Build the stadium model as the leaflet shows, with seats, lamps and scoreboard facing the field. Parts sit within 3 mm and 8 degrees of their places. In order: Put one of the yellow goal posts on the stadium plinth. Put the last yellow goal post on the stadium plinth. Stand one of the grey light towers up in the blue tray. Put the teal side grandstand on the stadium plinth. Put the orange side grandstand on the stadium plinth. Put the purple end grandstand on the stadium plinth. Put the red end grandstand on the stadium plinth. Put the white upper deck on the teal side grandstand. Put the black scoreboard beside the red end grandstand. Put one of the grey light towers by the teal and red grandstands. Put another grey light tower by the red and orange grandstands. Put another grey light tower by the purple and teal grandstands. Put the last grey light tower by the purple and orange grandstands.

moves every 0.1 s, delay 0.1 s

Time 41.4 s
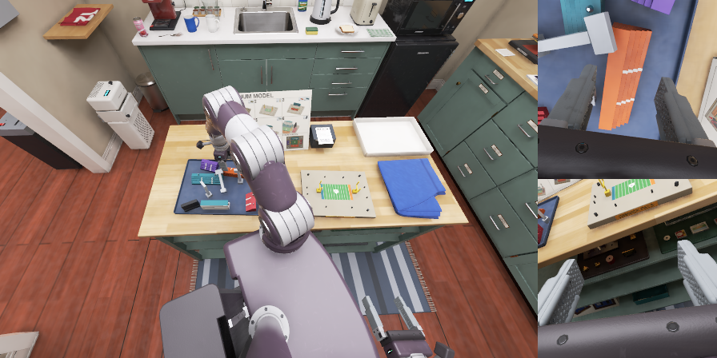C559 R583666249493540591598520499094e619583194 L451690388500600501515499599059e475583354 E567560

L527468498499508499500
L542480497500513499500
L551489496500516500500
L554494496499517500497
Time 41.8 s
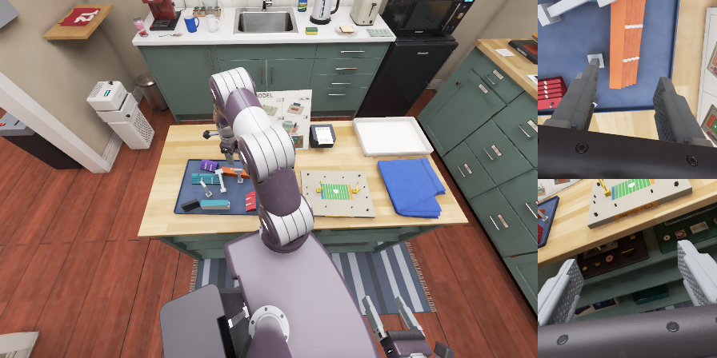C559 R583666250493540591598520499094e619583195 L464677386500600501529499596056e483570351 E567560

L554496495499517499500
L553496496500516499500
L552496495500516499500
L550496495500516499497
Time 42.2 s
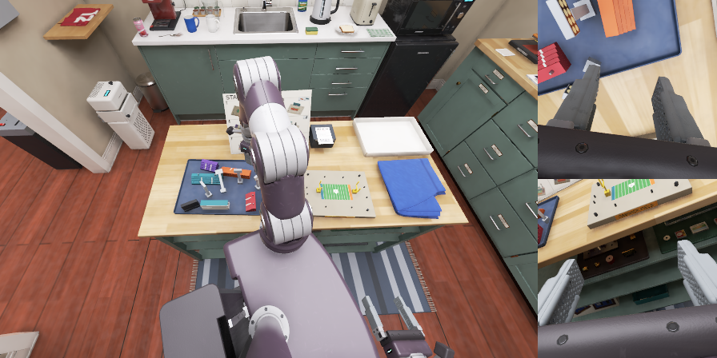C559 R583666249493540591598520499094e619583194 L486675384499600502551499586053e496563350 E567560

L544497496500513499500
L535498498500510499500
L520500500499506499500
hold
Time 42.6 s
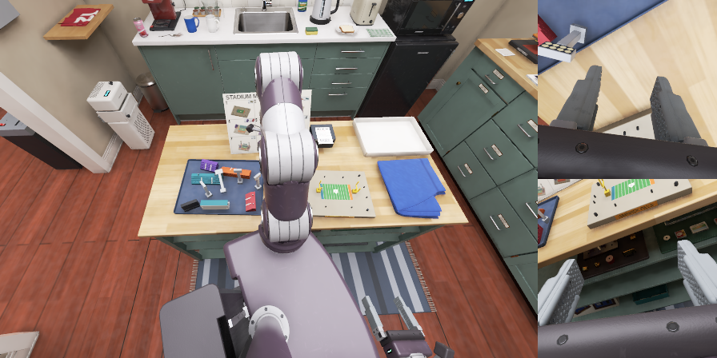C559 R583666250493540591598520499094e619583194 L502673381500600502565499576050e506559348 E567560

hold
L501502503500500499500
hold
hold
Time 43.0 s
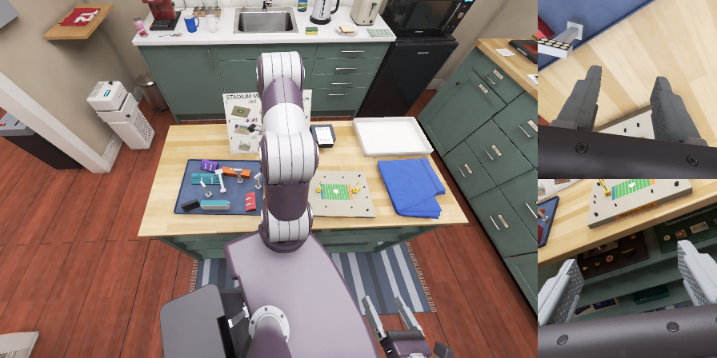C559 R583666249493540591598520499094e619583194 L503673381501600502566498575050e507559348 E567560

hold
hold
B498501500
B492503500
B484506500
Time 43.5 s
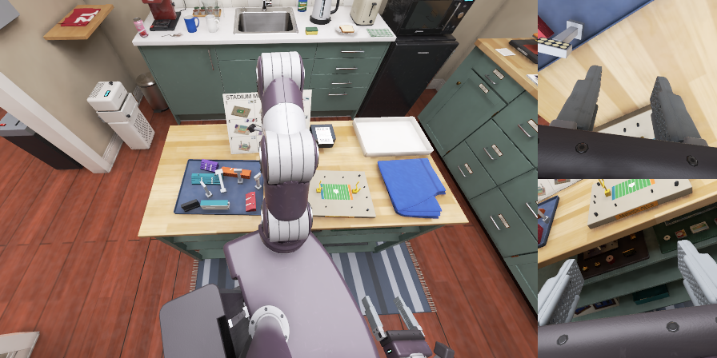C559 R583666249493540591598520499094e618583194 L503673382501600502566498575050e507559348 E567560

B475509500
B466512500
B458515500
B452517500
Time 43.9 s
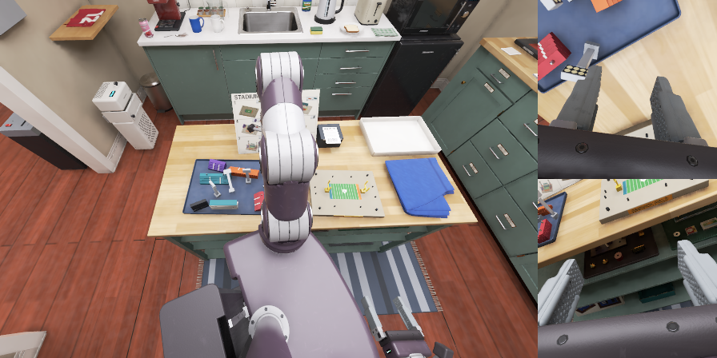C559 R582666249493540591598520499094e620583194 L502673381501600502566498575050e508559348 E567560

B446519499
B441521499
B437523500
B434523500
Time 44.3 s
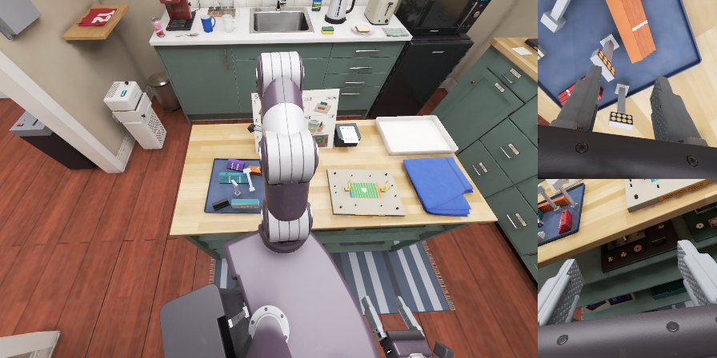C559 R582666249493540591598520499094e621583194 L503673382501600502566498575050e510559348 E567560

B433524500
B433524499
B434524499
B436523500
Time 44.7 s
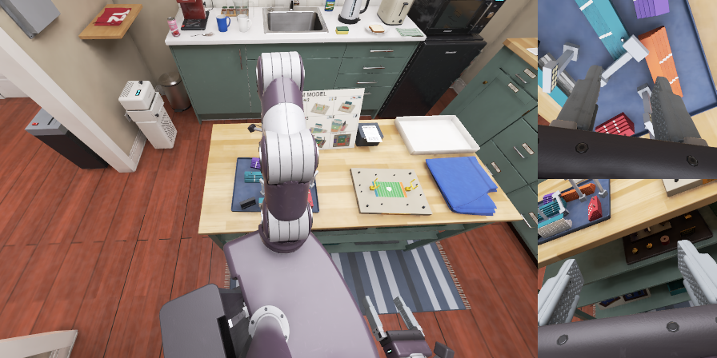C559 R583666249493540591598520499094e623583195 L503673382501600502566498575050e511559348 E567560

B439522500
B443520500
B449518500
B456516500
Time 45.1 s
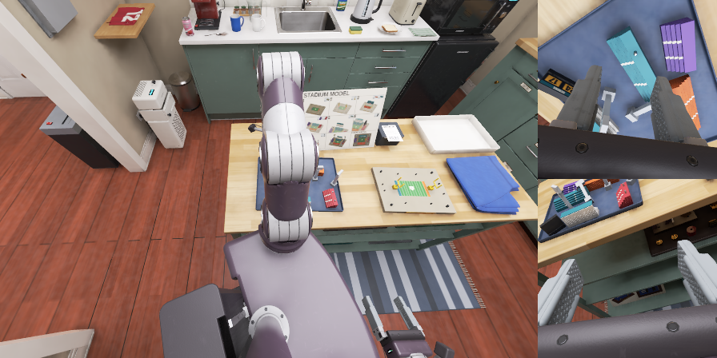C559 R583666249493540591598519499094e623583195 L504673381501600502566498575050e511559348 E567560

B463513499
B471510499
B480508500
B489505500
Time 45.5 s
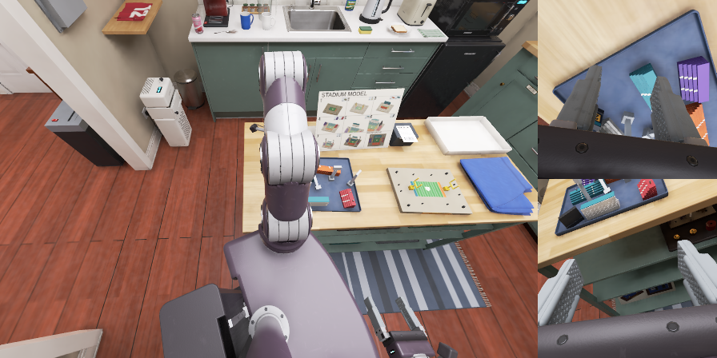C559 R588664248493541591598519499094e628581191 L509673380502600501565498576050e518558345 E567560

hold
R507504498
hold
hold
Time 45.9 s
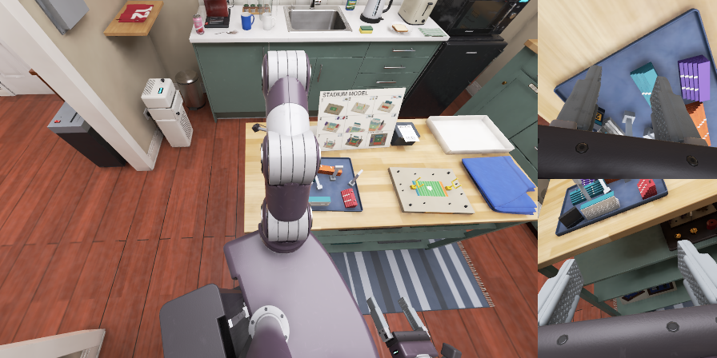C559 R588665248493540591598520499094e623581192 L508672380500600502566498575050e514557345 E567560

hold
hold
hold
hold
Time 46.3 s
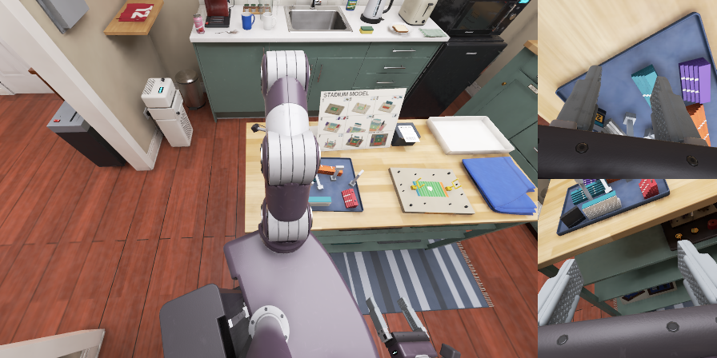C559 R588665248493540591598519499094e625581192 L509672380501600502566498575050e515557345 E567560

hold
hold
R502501501 L513505498500504500500
L527510497500508500500
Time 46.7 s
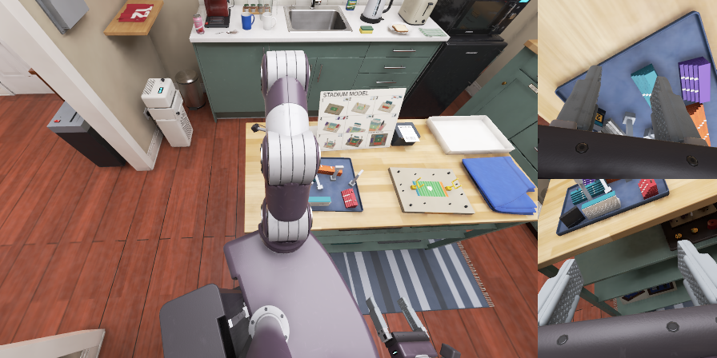C559 R588665248493540591598520499094e624581192 L509672380501600502566498575050e515557345 E567560

L538514496500511500500
L544516496501513500500
L548517495501514500500
L550518494500515499500
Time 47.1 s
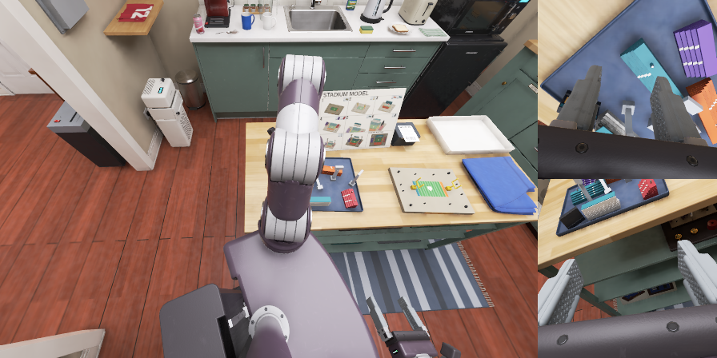C559 R588665248493540591598520499094e624581193 L524678378501600503578498563050e523560346 E567560

L551519494500516499500
L551519495501516499500
L550518494500515498500
L547517495500514498500
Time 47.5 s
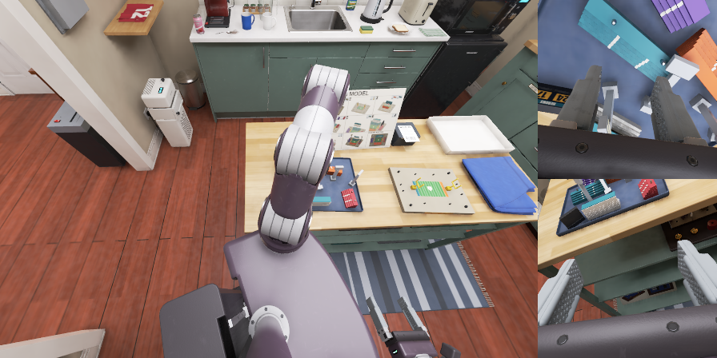C559 R588665248493540591598520499094e624581192 L545685375501600503590498544050e537567348 E567560

L541515496500512499500
L533512497500510499500
L520508498
L509504500
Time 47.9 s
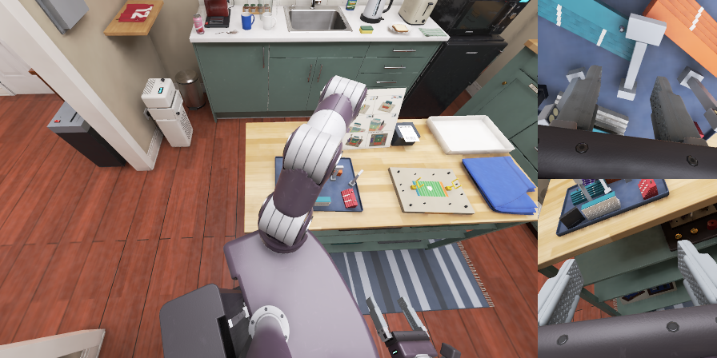C559 R588665248493540591598520499094e624581192 L560691373502600503596497529050e548573347 E567560

hold
hold
hold
hold
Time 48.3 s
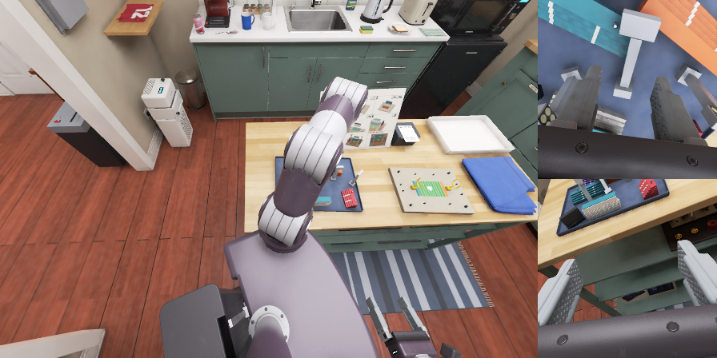C559 R588665248493540591598520499094e624581192 L560691373503600503596496529050e549573347 E567560

L503501500
L504501500
L504501500
hold
R502502500
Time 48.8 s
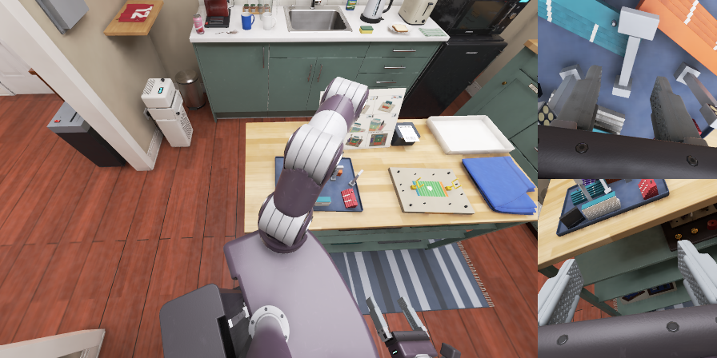C559 R588665248493540591598520499094e624581192 L561691373503600503596496529050e549573347 E567560

hold
L503503501500501498476
L504508502501502495500
L505514504502503493500
L504522504
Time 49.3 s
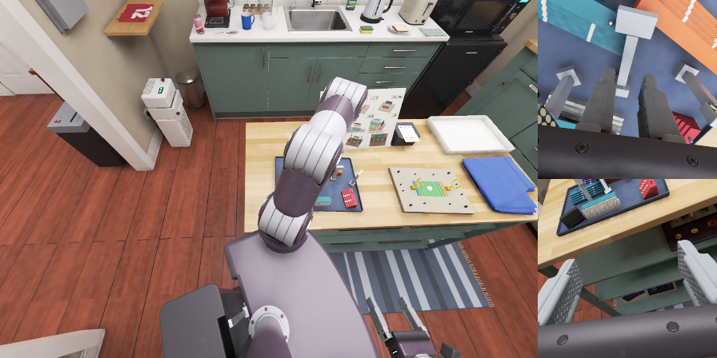C559 R588665248493540591598520499094e624581192 L561692373507600503596493527026e548574347 E567560

L504525504
L504520503501500500500
L503512502
hold
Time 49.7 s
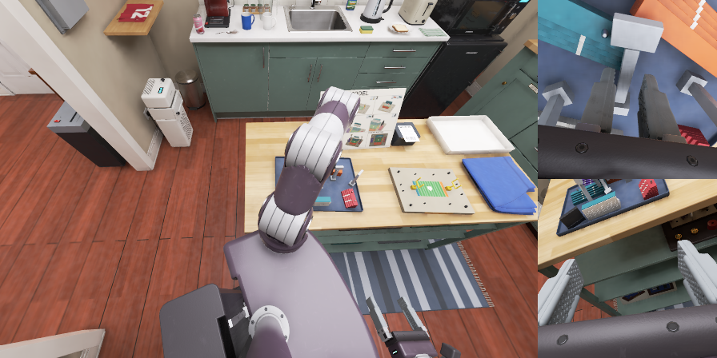C559 R588665248493540591598520499094e624581192 L562701373511599505596489526026e548582350 E567560

L503501503500500500474
hold
hold
hold
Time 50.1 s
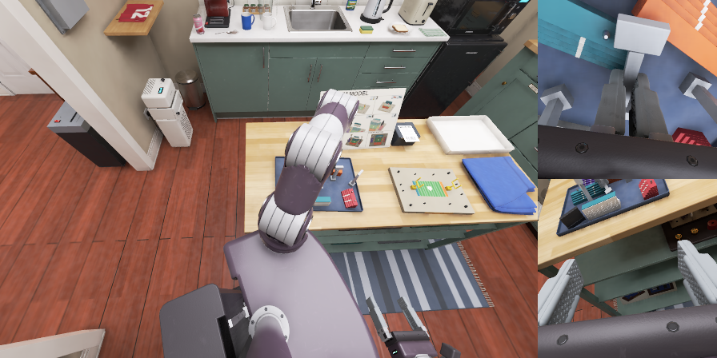C559 R588665248493540591598520499094e624581192 L562702373511599505596488525011e548583350 E567560

L504495503
L504482503
L503468502
L502457501
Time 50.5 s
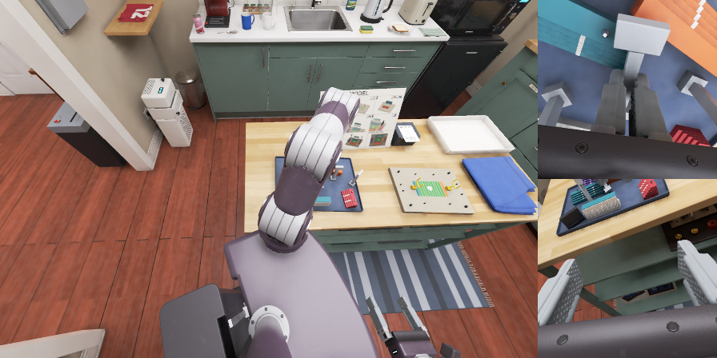C559 R588665248493540591598520499094e624581192 L562699373511599505596488525011e548580349 E567560

L501450500
L501446500499500502500
R502502499500500500500 L499449501501504502500
L493458501506512503500
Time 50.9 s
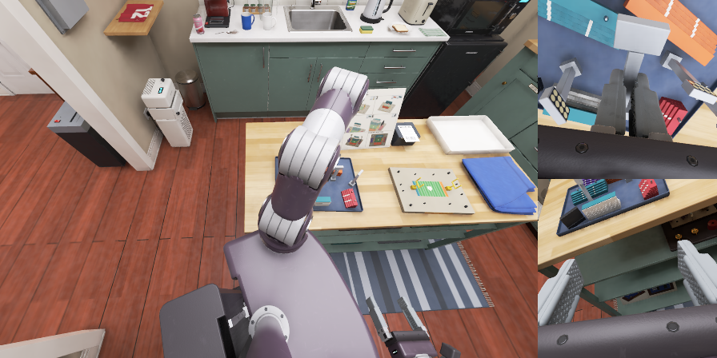C559 R588665248493540591598520499094e624581192 L561678373511599506596488525011e544563342 E567560

L488471500510519503500
L486487499513523503500
L489498499512522502500
Re496502482 L495501499509515500500e479491480
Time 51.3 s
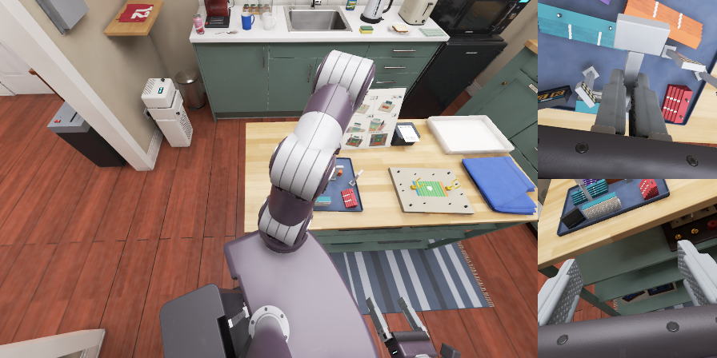C559 R588665248493540591598519499094e624581192 L556665373510598517599490500011e538552333 E567560

R503503501 L498500500506509500500
L499499501504506501500
L500500501503505501500
L502502499503505501500
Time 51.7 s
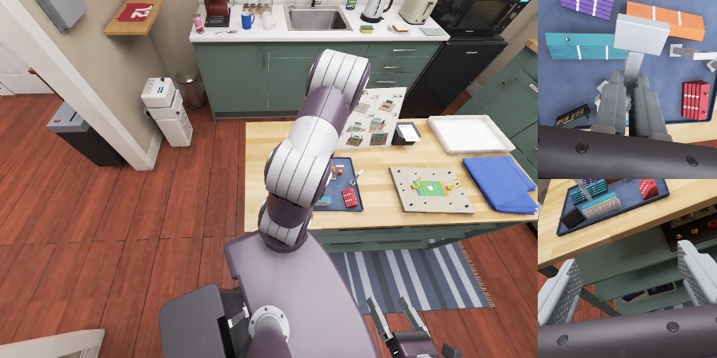C559 R588664248493540591598519499094e624580192 L552664373514596525598491482011e535551330 E567560

L504501498504505501500
L506500498
Re495503480 Le477514458
L508500499
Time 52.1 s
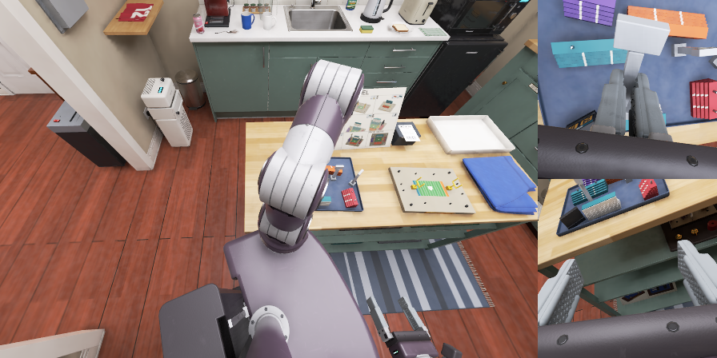C559 R588664248493540591598519499094e624580193 L551665373515595529597493475011e533553326 E567560

R502502499 L506500498500501500500
hold
hold
hold
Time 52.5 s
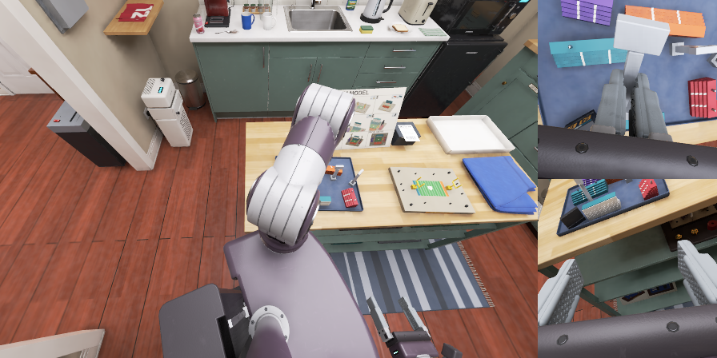C559 R588664248493540591598519499094e624580193 L552664372515594529596493475011e530558319 E567560

hold
hold
L503501499
hold
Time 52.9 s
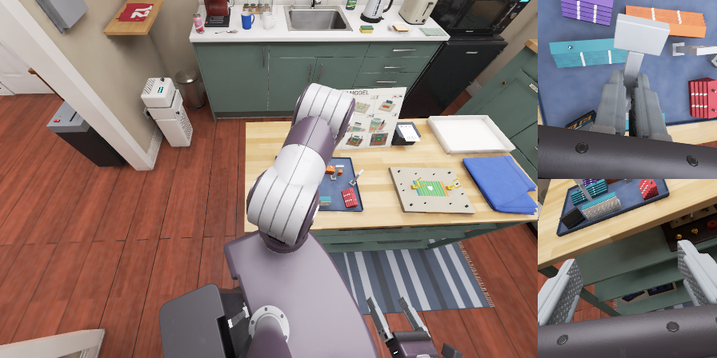C559 R588664248493540591598519499094e624580192 L552664372515595529597493475011e530558319 E567560

hold
hold
L501500519507503502500e493491500
L495499539514506504500e493493509
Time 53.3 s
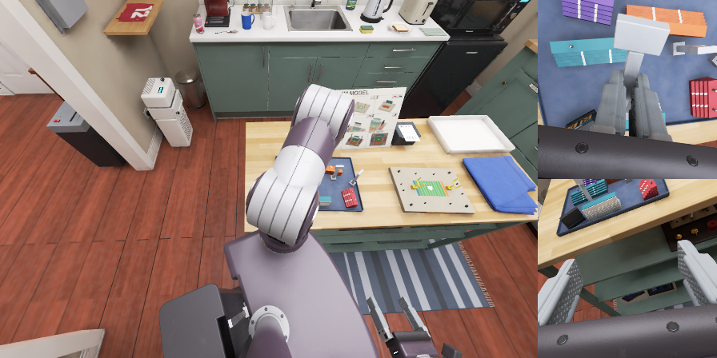C559 R588664248493540591598519499094e624580192 L552664372515595529597493475011e530558319 E567560

Re493502482 L492498548517508503500e488498507
L493496546517509502500
L493494542517509501500
Re496501482 L495492538517510500500e484503499
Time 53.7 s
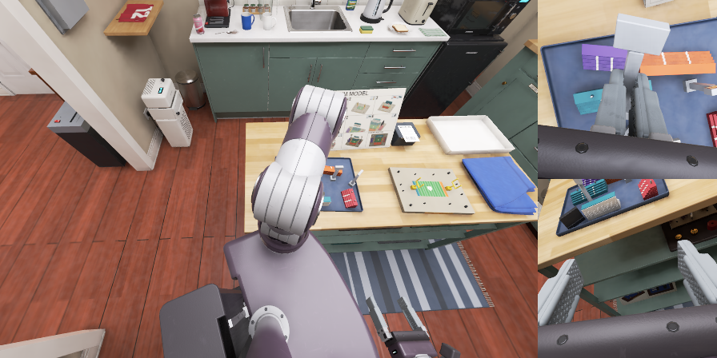C559 R588665248493540591598520499094e624581192 L547663389515587547593503464011e528562323 E567560

L498493533515511500500
L499494528514511500500
L499494525513512499500
L499496520511513499500
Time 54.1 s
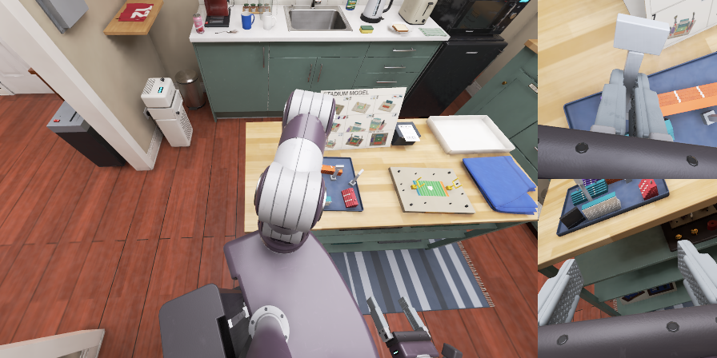C559 R588664248493540591598519499094e624580192 L545658404524575561587512452011e525565326 E567560

L500497515509514499500
L501499510508514499500
L501501505506515498500
L501503501505515498500
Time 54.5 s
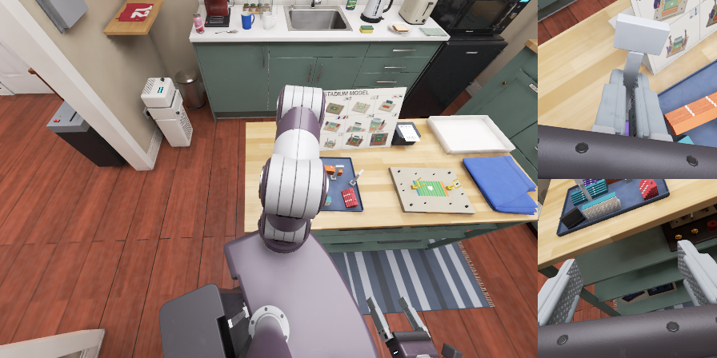C559 R588664248493540591598519499094e624580192 L544656410537566565576518437011e522566331 E567560

L500505496503516499500
L498507493501516499500
L496509488499516499500
L495511484498516500500
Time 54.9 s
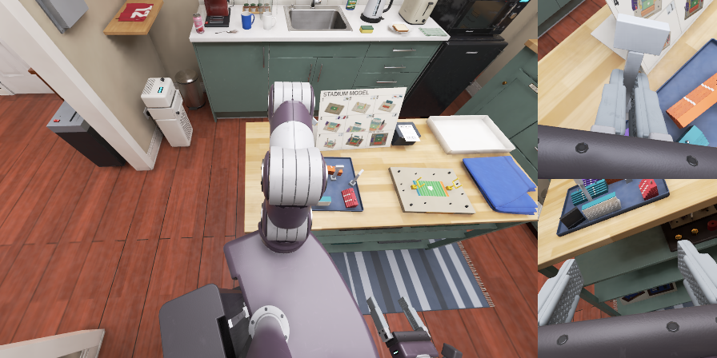C559 R588664248493540591598519499094e624580192 L544657408553563557560520423011e517567337 E567560

L494513480496516500500
L491514476494515500500
L488515472493515501500
L486516469492515501500
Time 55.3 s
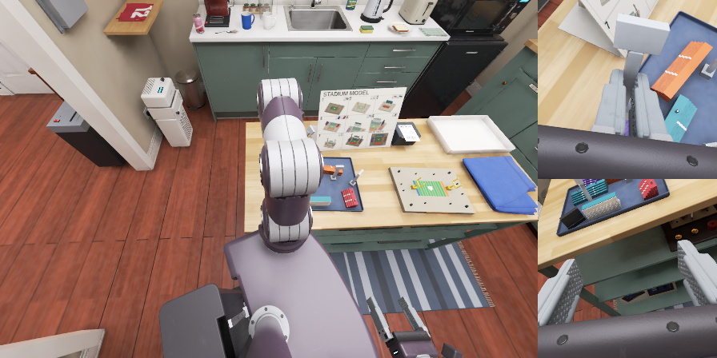C559 R588664248493540591598519499094e624580192 L540662399564565541541516410011e512568341 E567560

L484517466490515501500
L483516464489515501500
L488511470493514497500
L496505476498514492500
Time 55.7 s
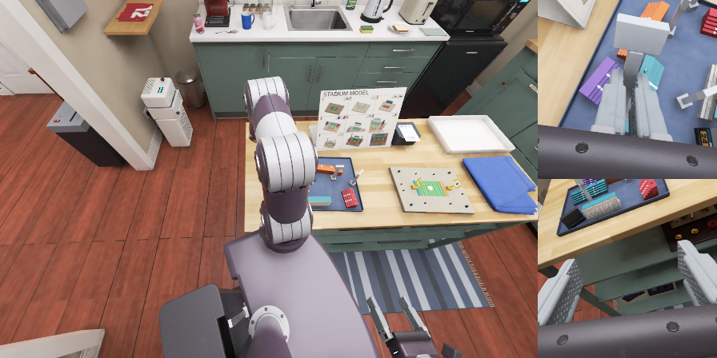C559 R588664248493540591598519499094e624580192 L533668385570569517520504402011e505570343 E567560

L500503476500516487500
L500503472500518484500
L499503469498520482500
L498504468497521482500
